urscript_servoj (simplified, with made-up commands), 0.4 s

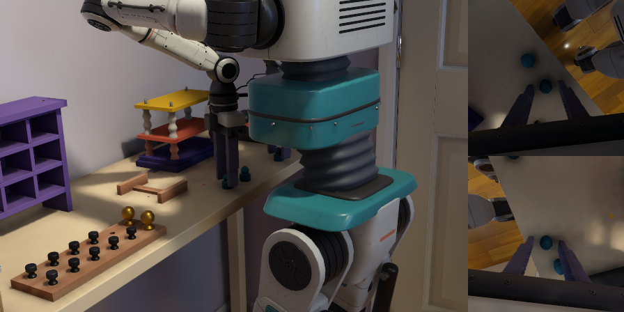R joints 69 60 -97 130 66 -78 0, 313 -228 25, 0 0 -100, 95 -30 0, 52. L joints 96 7 -122 117 80 -60 -1, 281 15 26, 0 0 -100, -92 39 0, 52. Torso joints 395. Base. Camera -673 1049 510, 64 -71 -29, -75 -66 -4
right: servoj([1.1985, 1.0533, -1.6845, 2.2603, 1.1465, -1.3616, -0.0038])
right: rq_move(151)
left: servoj([1.6716, 0.1142, -2.1318, 2.0501, 1.3975, -1.0407, -0.0185])
left: rq_move(151)
set_torso([0.395])
set_base([0.000, 0.000, 0.0000])

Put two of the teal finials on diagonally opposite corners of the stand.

right: servoj([1.1763, 1.0457, -1.6939, 2.2428, 1.1186, -1.3415, -0.0048])
left: servoj([1.6471, 0.1052, -2.1489, 2.0355, 1.3668, -1.0302, -0.0082])
